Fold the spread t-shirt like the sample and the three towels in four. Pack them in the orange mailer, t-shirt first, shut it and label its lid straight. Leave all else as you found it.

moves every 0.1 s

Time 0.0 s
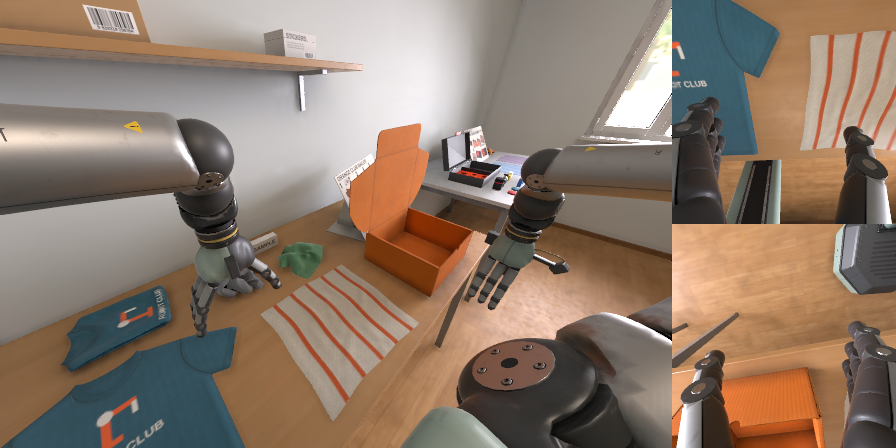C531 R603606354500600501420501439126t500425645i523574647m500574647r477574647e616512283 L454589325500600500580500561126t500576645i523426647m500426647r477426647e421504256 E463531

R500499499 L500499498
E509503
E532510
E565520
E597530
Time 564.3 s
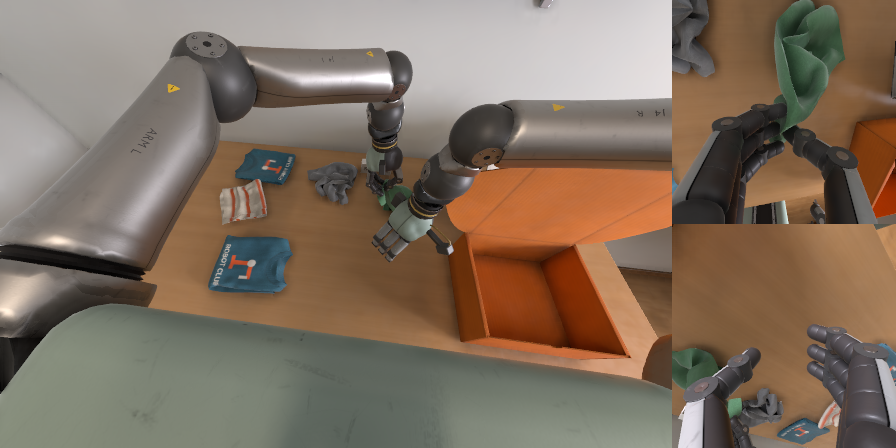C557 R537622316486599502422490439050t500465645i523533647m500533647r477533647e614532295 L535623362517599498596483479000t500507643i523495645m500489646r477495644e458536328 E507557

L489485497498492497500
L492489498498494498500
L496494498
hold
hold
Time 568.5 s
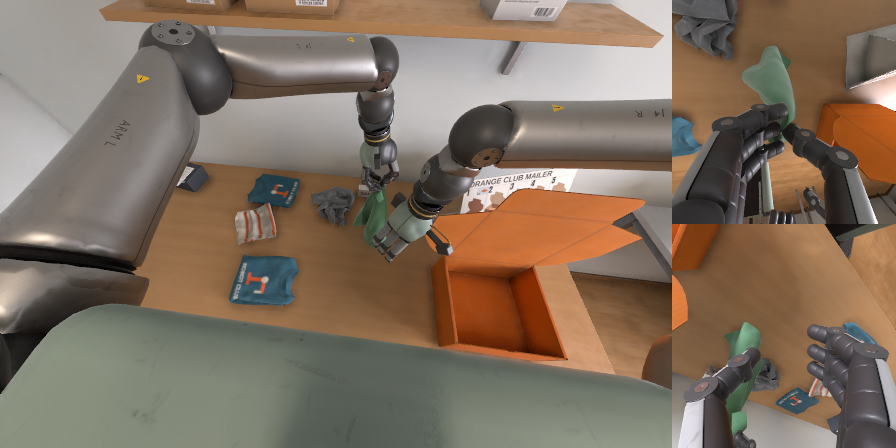C557 R537622316486599502422490439050t500465645i523533647m500533647r477533647e614533295 L532619361520598497597479488000t500507643i523495645m500489646r477495644e452534329 E507557

R499499499
hold
hold
hold
hold
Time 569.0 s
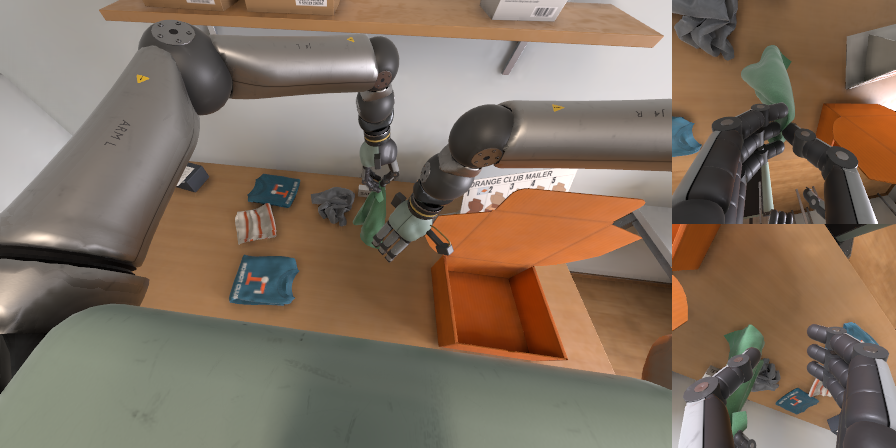C557 R537622316486599502422490439050t500465645i523533647m500533647r477533647e614533295 L532619361520598497597479488000t500507643i523495645m500489646r477495644e452534329 E507557

hold
hold
hold
hold
hold
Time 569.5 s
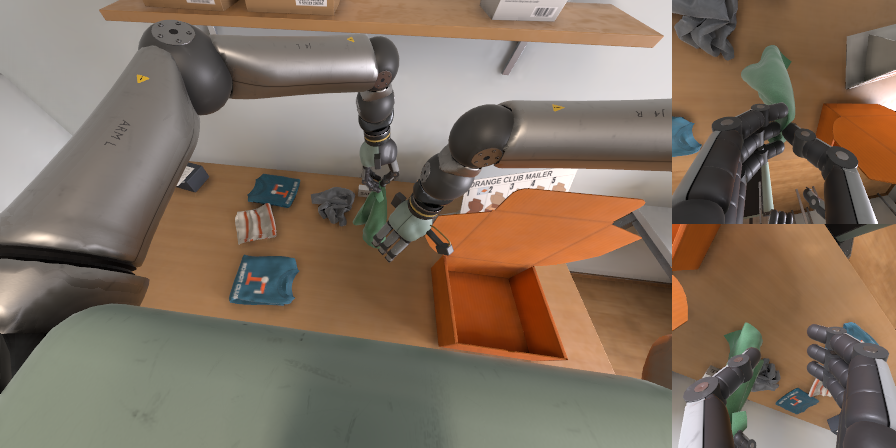C557 R537622316486599502422490439050t500465645i523533647m500533647r477533647e614533295 L532619361520598497597479488000t500507643i523495645m500489646r477495644e452534329 E507557

hold
hold
hold
hold
hold
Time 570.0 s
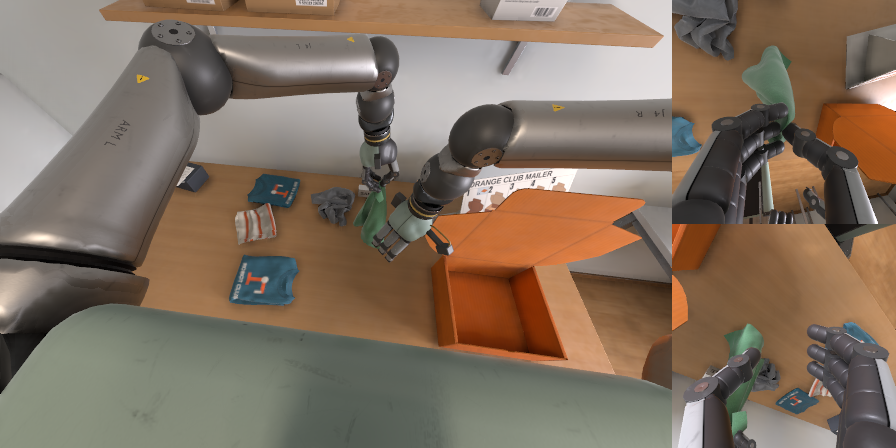C557 R537622316486599502422490439050t500465645i523533647m500533647r477533647e614533295 L532619361520598497597479488000t500507643i523495645m500489646r477495644e452534329 E507557

hold
hold
hold
hold
hold
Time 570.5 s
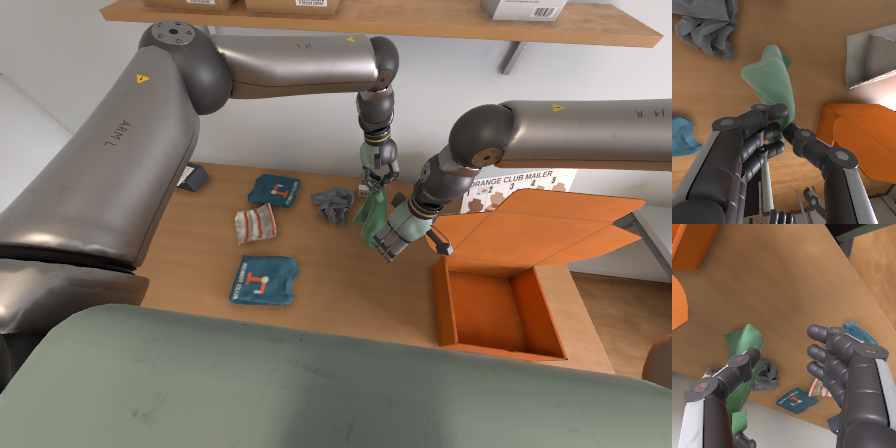C557 R537622316486599502422490439050t500465645i523533647m500533647r477533647e614533295 L532619361520598497597479488000t500507643i523495645m500489646r477495644e452534329 E507557

hold
hold
hold
hold
hold
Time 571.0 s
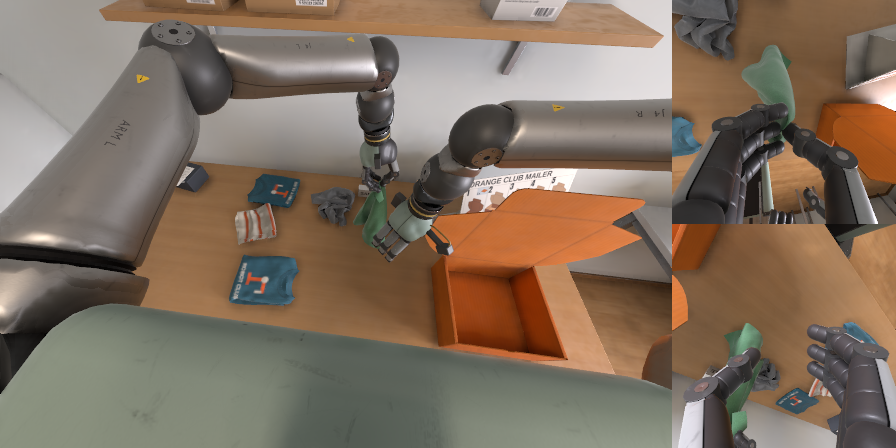C557 R537622316486599502422490439050t500465645i523533647m500533647r477533647e614533295 L532619361520598497597479488000t500507643i523495645m500489646r477495644e452534329 E507557

hold
hold
hold
hold
R500499498501498502500 L497495498500499499500
R502499497503496504500 L495491496500498498500
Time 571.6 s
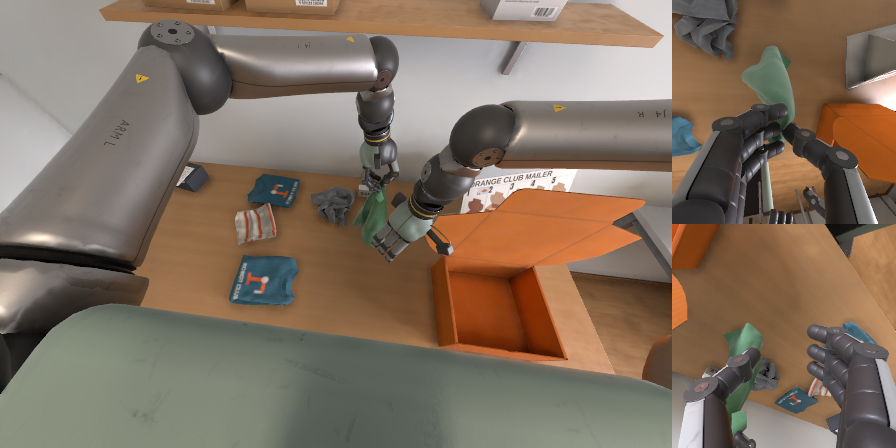C557 R537622316485599502423490438050t500465645i523533647m500533647r477533647e615533294 L532618361521598497597479488000t500507643i523495645m500489646r477495644e452534329 E507557

R505500496504494506500 L493487494500496497500
R506501495505492508500 L491485493500495496500
R506502495506491510500 L489482493500495496500
R506502494507490511500 L486481492500495496500
R507503495507490511500 L485481490500494495500
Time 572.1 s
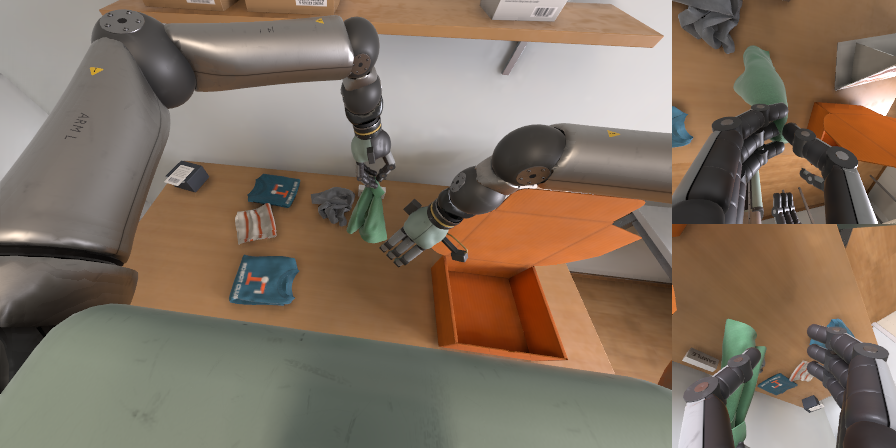C557 R540623314471595508433486427050t500465645i523533647m500533647r477533647e628539280 L528611359527596499596473496000t500507643i523495645m500489646r477495644e439532329 E507557

R507504495506490511500 L484483489499494495500
R506504495506489511500 L482483489499494496500
R505505496506489511500 L482484489499494496500
R505505496506490511500 L482485488499494495500
R505505496507490511500 L481485488499494495500
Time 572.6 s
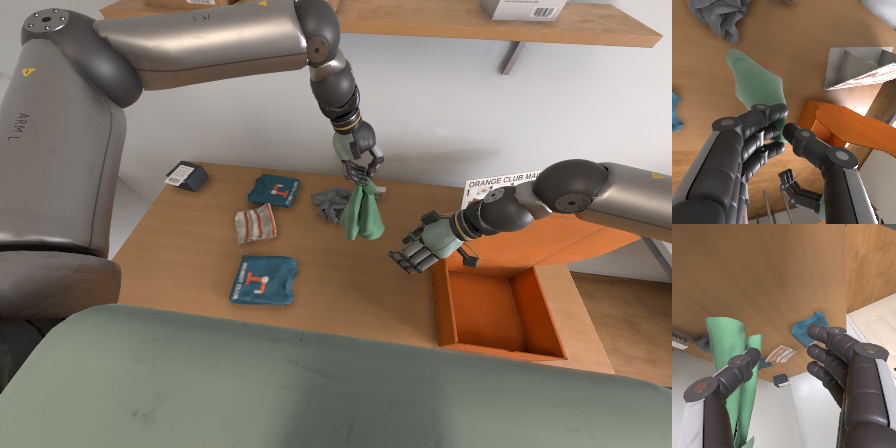C557 R544626312448585511454484413050t500465645i523533647m500533647r477533647e639548262 L519601353536593502593464508000t500507643i523495645m500489646r477495644e422531327 E507557

R505506496509491511500 L479486487498493495500
R504506496510492510500i500501500m500501500r500501500 L479486486497493494500
R504508495510493510500 L478487485496492494500
R504509496510493510500 L476488484496491494500
R505510496510493510500 L474488483496491493500
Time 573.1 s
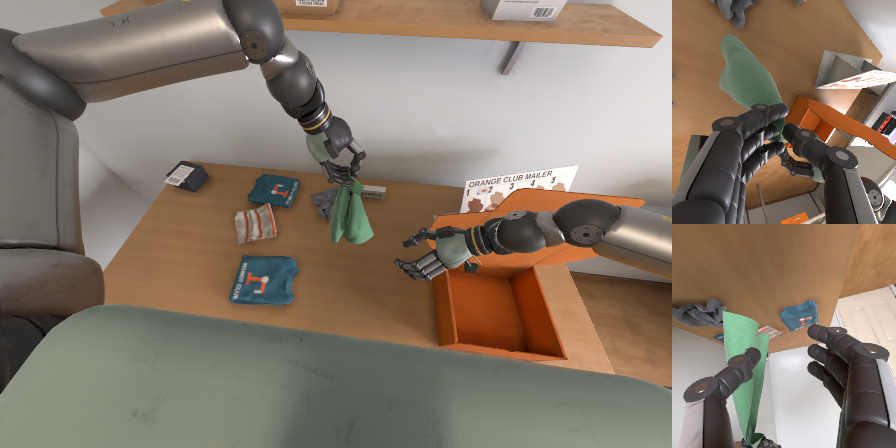C557 R546629311433572515469492405050t500465645i523533647m500533647r477533647e644553247 L509595347544590504587456522000t500507643i523495645m500489646r477495644e404534321 E507557

R504511496510493510500t500499500i500501500 L473488482496491493500
R503512496511494510500 L471489481495491493500
R503513496511494510500 L471489481495492493500
R504512497510494509500 L472490482496493494500
R503511497508494508500t500499500m500501500r500501500 L475492483497493495500
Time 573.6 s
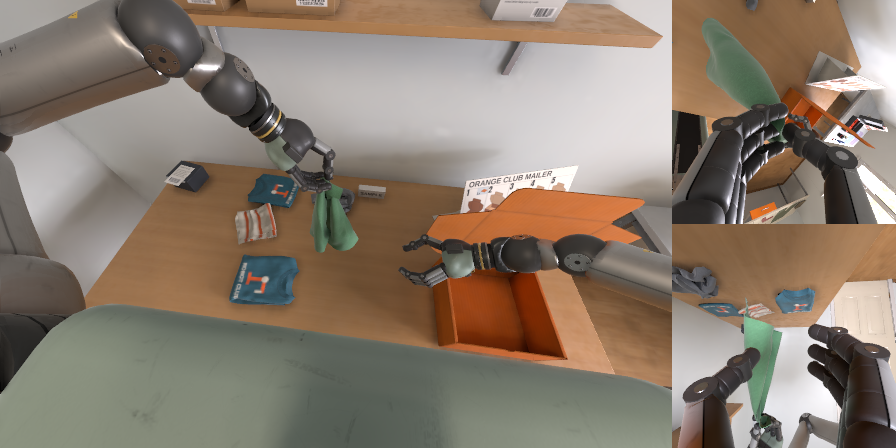C557 R549636310419555518482507402051t500465645i523534647m500533647r477533647e645557241 L494589337555583505575448540000t500507643i523495645m500489646r477495644e383538307 E507557

R502509497506495507500 L481495486497494496500
R501507498505497505500 L486496490498496497500
L492498494
R500500499 L497499497499500500500
hold
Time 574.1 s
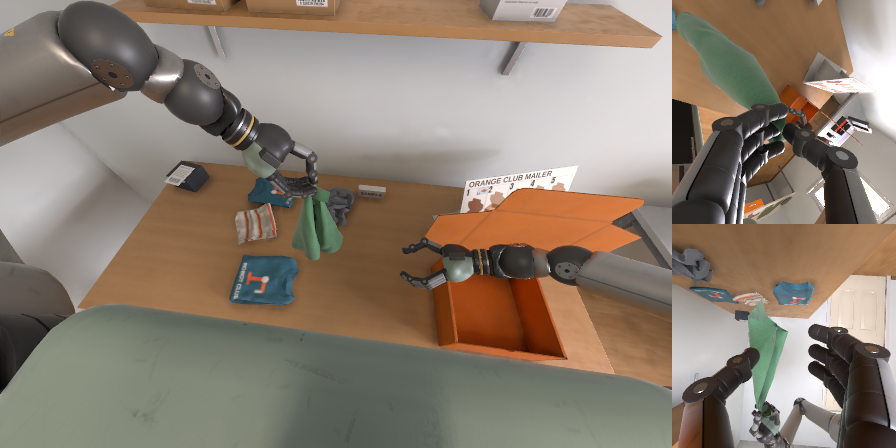C557 R550639309413547518488514402052t500464645i523534647m500534647r477534647e645559242 L487587332559581507569446547000t500507643i523495645m500489646r477495644e376540300 E507557

hold
hold
hold
R498499499
hold
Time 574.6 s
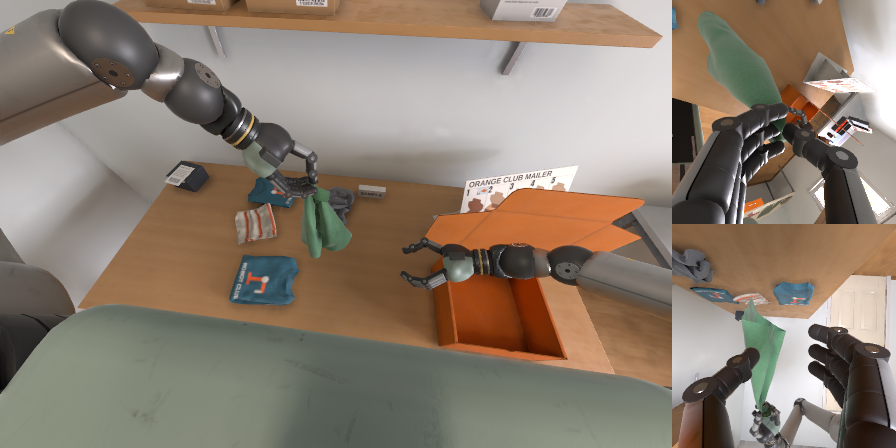C557 R550639309413547518487514402052t500464645i523534647m500534647r477534647e645559242 L487587332559581507569446547000t500507643i523495645m500489646r477495644e376540300 E507557

hold
R499499499
hold
hold
hold
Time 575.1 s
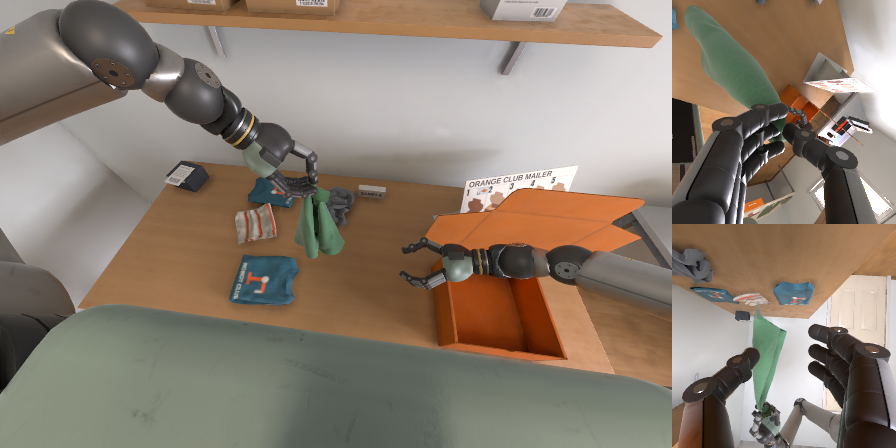C557 R549639309413547518487514402052t500464645i523534647m500534647r477534647e645559242 L487587332559581507569446547000t500507643i523495645m500489646r477495644e376540300 E507557

hold
hold
hold
hold
hold
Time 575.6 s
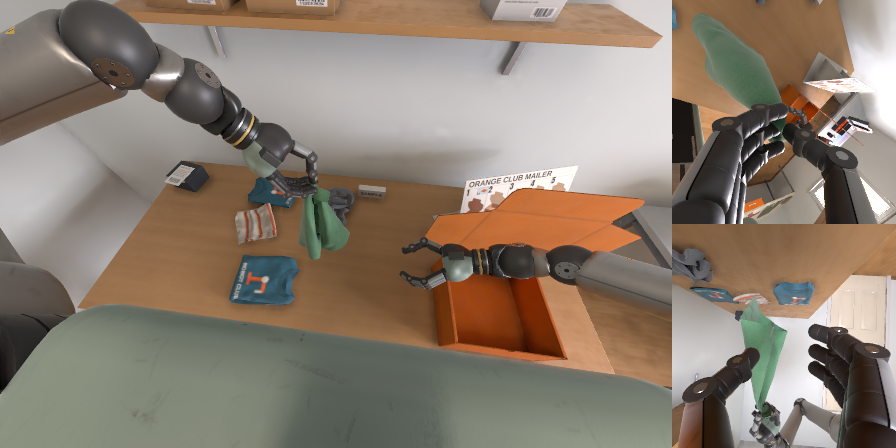C557 R549639309413547518487514402052t500464645i523534647m500534647r477534647e645559242 L487587332559581507569446547000t500507643i523495645m500489646r477495644e376540300 E507557

hold
hold
hold
hold
hold
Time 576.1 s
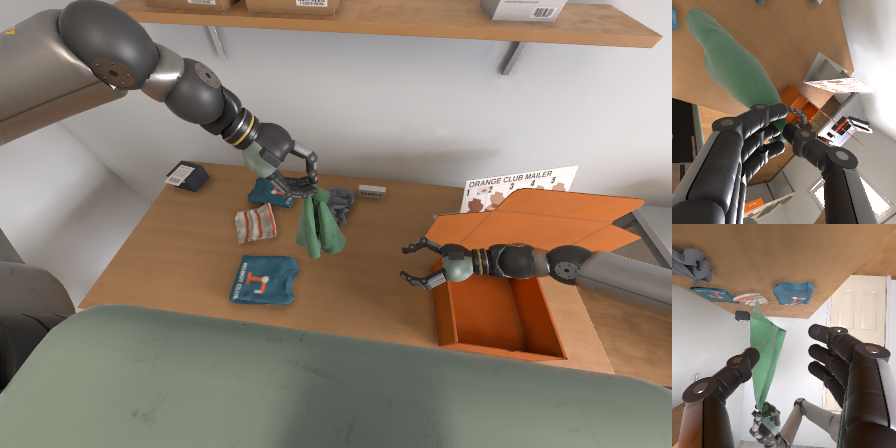C557 R549639309413547518487514402052t500464645i523534647m500534647r477534647e645559242 L487587332559581507569446547000t500507643i523495645m500489646r477495644e376540300 E507557

hold
hold
hold
hold
hold
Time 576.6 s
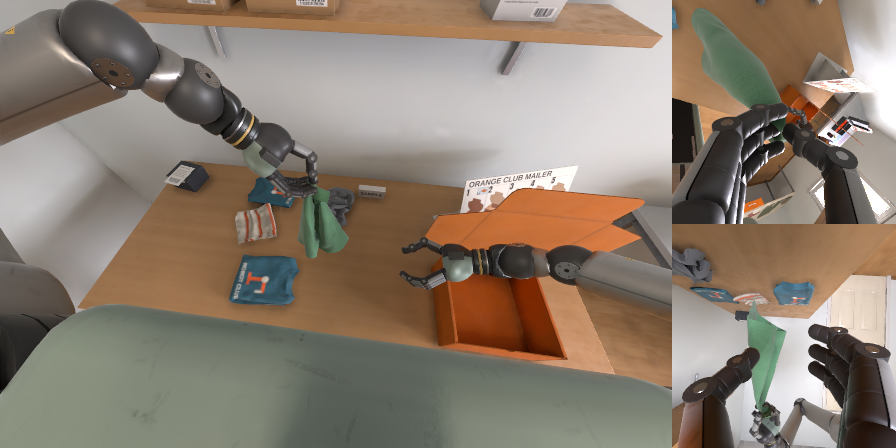C557 R549639309413547518487514402052t500464645i523534647m500534647r477534647e645559242 L487587332559581507569446547000t500507643i523495645m500489646r477495644e376540300 E507557

hold
hold
hold
hold
hold
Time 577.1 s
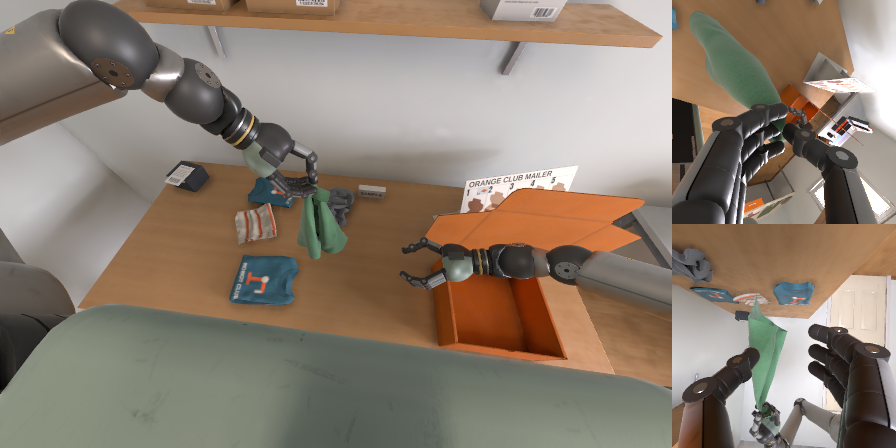C557 R549639309413547518487514402052t500464645i523534647m500534647r477534647e645559242 L487587332559581507569446547000t500507643i523495645m500489646r477495644e376540300 E507557

hold
hold
hold
hold
hold
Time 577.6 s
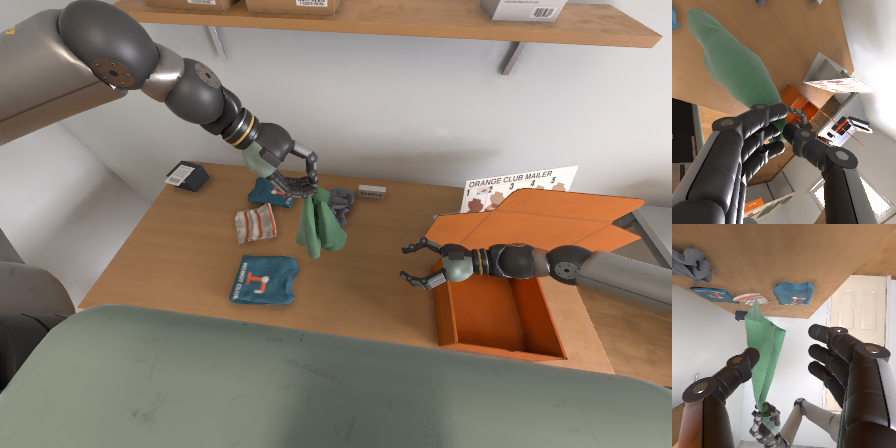C557 R549639309413547518487514402052t500464645i523534647m500534647r477534647e645559242 L487587332559581507569446547000t500507643i523495645m500489646r477495644e376540300 E507557

hold
hold
hold
hold
hold
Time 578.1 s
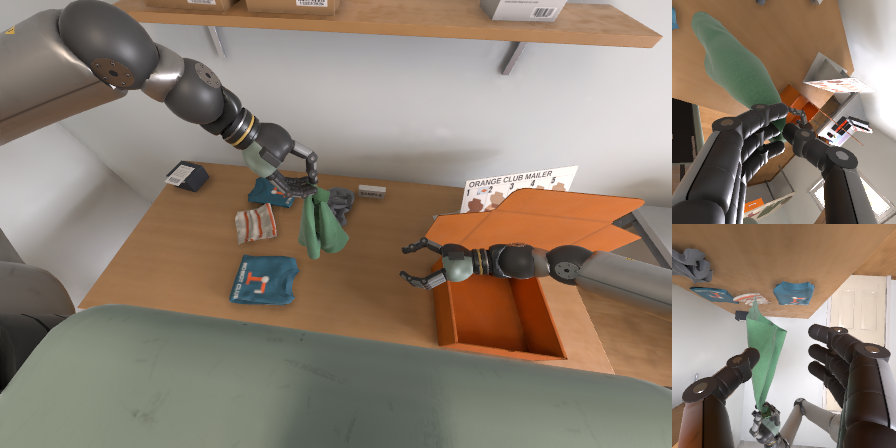C557 R549639309413547518487514402052t500464645i523534647m500534647r477534647e645559242 L487587332559581507569446547000t500507643i523495645m500489646r477495644e376540300 E507557

hold
hold
hold
hold
hold
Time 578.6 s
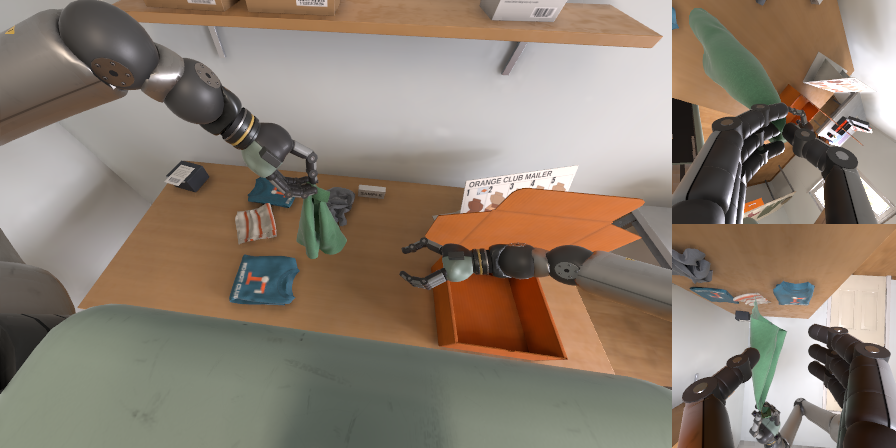C557 R549639309413547518487514402052t500464645i523534647m500534647r477534647e645559242 L487587332559581507569446547000t500507643i523495645m500489646r477495644e376540300 E507557

hold
hold
hold
hold
hold
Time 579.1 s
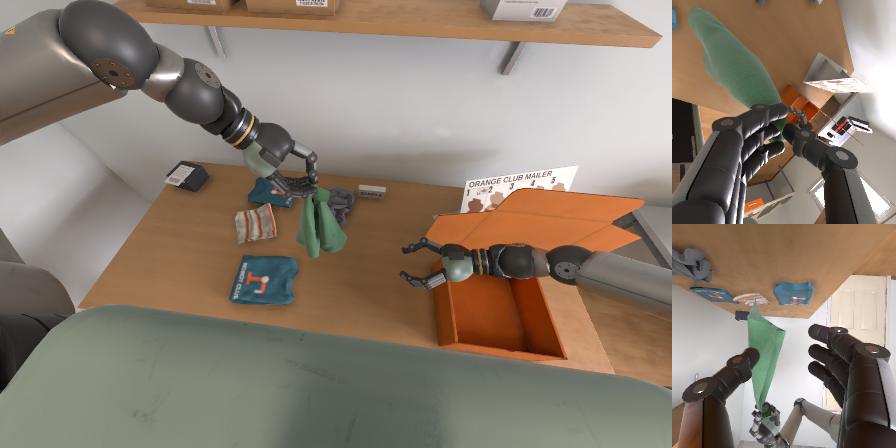C557 R549639309413547518487514402052t500464645i523534647m500534647r477534647e645559242 L487587332559581507569446547000t500507643i523495645m500489646r477495644e376540300 E507557

hold
hold
hold
hold
hold
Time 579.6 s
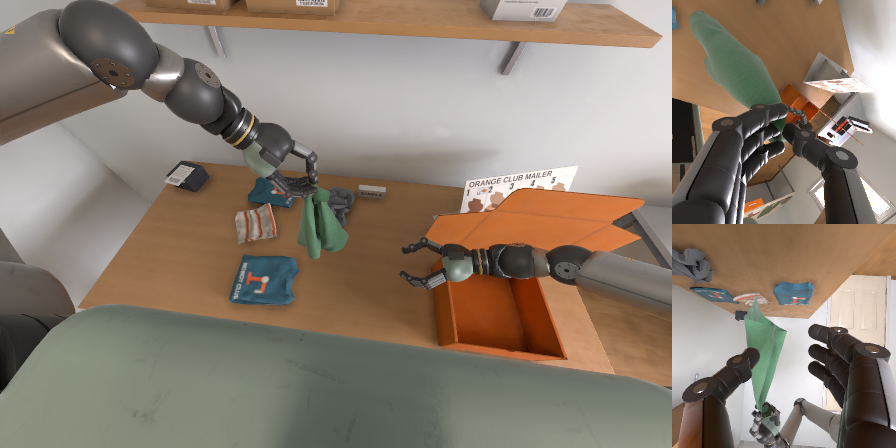C557 R549639309413547518487514402052t500464645i523534647m500534647r477534647e645559242 L487587332559581507569446547000t500507643i523495645m500489646r477495644e376540300 E507557

hold
hold
hold
R497500500500500501500e499499507 L499497499500501499500
R495501501500500503500 L499494499500503499500
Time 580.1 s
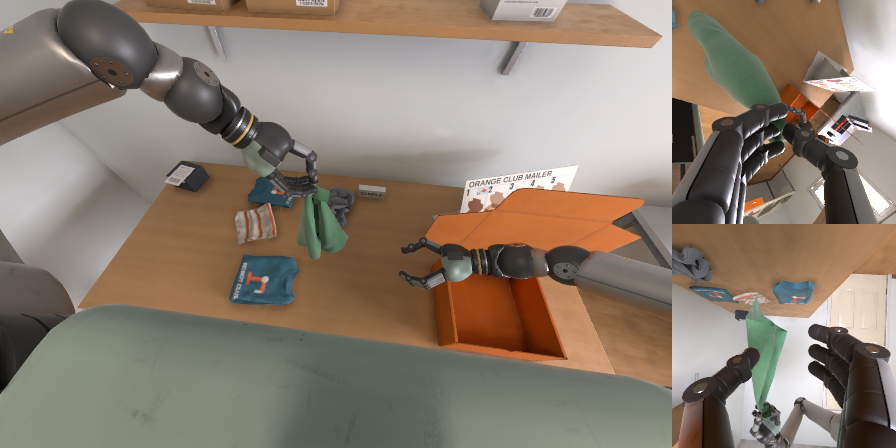C557 R548639310413546518487514402052t500464645i523534647m500534647r477534647e645559243 L487586332559580506570445547000t500507643i523495645m500489646r477495644e375540300 E507557

R492502503500501504500 L498492500500505498500
R491503503499502504500 L498490500500507498500e498494498
R489502503499502505500 L497488499500508498500e500495499
R488502503500502506500 L498487499500508497500e500496499
R488503504500502506500 L498487499500508497500e502499501
